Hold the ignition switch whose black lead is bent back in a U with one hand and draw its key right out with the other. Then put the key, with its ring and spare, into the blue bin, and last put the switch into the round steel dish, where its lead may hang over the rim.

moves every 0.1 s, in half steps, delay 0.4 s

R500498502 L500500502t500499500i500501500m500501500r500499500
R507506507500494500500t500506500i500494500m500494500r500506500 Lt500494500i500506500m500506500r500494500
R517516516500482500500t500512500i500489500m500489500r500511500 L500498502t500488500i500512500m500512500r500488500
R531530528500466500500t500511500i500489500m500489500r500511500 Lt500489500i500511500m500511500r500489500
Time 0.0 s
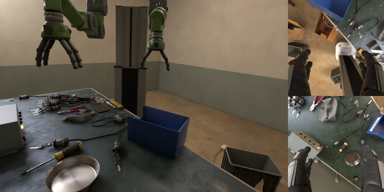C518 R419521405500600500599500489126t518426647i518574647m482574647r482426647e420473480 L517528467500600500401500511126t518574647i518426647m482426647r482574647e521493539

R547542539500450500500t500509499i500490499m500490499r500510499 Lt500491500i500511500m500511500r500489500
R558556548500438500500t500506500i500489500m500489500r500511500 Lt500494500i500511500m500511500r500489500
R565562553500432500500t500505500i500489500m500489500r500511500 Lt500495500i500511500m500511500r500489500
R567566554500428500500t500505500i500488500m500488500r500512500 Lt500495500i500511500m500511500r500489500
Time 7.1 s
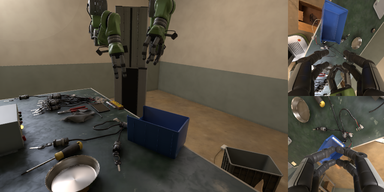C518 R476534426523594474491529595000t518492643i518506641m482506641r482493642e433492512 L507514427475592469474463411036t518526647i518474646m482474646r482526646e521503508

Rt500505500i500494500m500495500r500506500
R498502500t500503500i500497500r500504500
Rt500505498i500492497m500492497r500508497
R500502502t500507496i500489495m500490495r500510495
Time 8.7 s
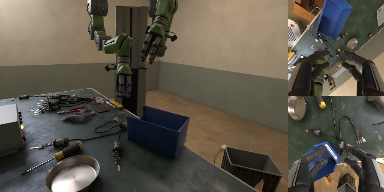C518 R478562432500596470464528589045t518469647i518530647m482530647r482469647e437500516 L505513423469590468492464407036t518526647i518474646m482474646r482526646e521504504

R506520497
hold
R498498502
hold
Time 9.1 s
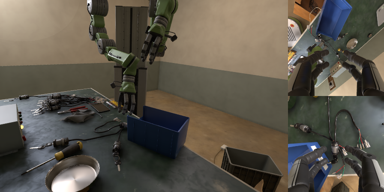C518 R481583433493595470457524587046t518469647i518531647m482531647r482469647e441505512 L505513423469590468492464407036t518526647i518474646m482474646r482526646e521504504

R498500500t500503500i500497500m500497500r500503500
R501514496t500503499i500495499m500496499r500504499
R503530491500502502500t500507499i500490498m500490498r500510498
R502540490t500502500i500498500m500498500r500502500
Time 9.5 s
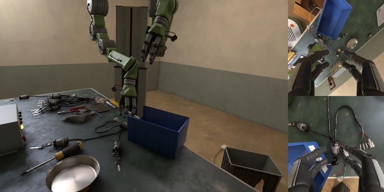C518 R481585432494595470457525587046t518469647i518531647m482531647r482469647e442506512 L505513423469590468492464407036t518526647i518474646m482474646r482526646e521504504

R502540488500502502500t500499501i500502501m500502501r500498501
R498536490
R497528492
R495518497
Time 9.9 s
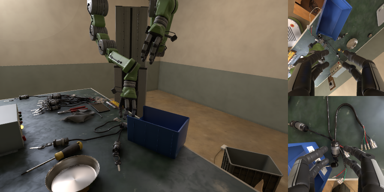C518 R482589431493595470458524587037t518473646i518526646m482526646r482474646e443506510 L505513423469590468492464407036t518526647i518474646m482474646r482526646e521504504

Ri500501500
hold
Rt500503500i500497500m500499501r500503500
Rt500506500i500495500m500496501r500505500
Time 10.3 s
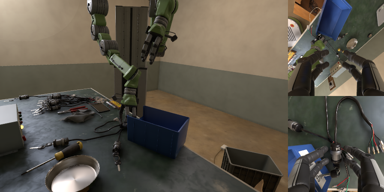C518 R482597428491595471458523588039t518472647i518527647m482527646r482472647e446506505 L505513423469590468492464407036t518526647i518474646m482474646r482526646e521504504

Ri500495500m500500501r500505500
Rt500506500i500495500m500502500r500505500
Rt500506500i500495500r500505500
Rt500501500i500495500r500501500
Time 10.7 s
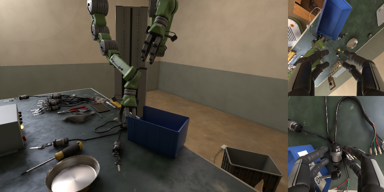C518 R482597428492595470458524588039t518473647i518527647m482526646r482472647e447506504 L505513423469590468492464407036t518526647i518474646m482474646r482526646e521504504

Rt500503499i500496499m500497500r500503499
Rt500507497i500490497m500490498r500509497
Rt500513495i500485494m500485495r500516494
Rt500513495i500483494m500484495r500517494
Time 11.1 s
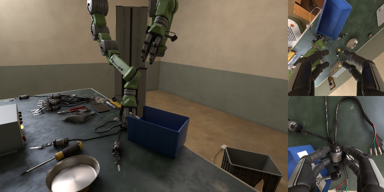C518 R482597428492595470458524588026t518480647i518522647m482524646r482478647e446506504 L505513423469590468492464407036t518526647i518474646m482474646r482526646e521504504

hold
Ri500484494
hold
hold
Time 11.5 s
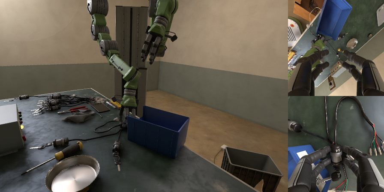C518 R482597428492595470458524588024t518480647i518520647m482523646r482479646e446507505 L505513423469590468492464407036t518526647i518474646m482474646r482526646e521504504

R493478507
R483456511e481492521 Le500502498
R476426512499502496500
R470404513499502494500
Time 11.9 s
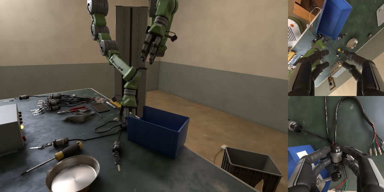C518 R482598428492595470458524588024t518481646i518520646m482523646r482479646e446507505 L505513423469590468492464407036t518526647i518474646m482474646r482526646e521504504

R468390505496506488500
R473382494495508483500
R476380490497508480500
R478380487497508478500
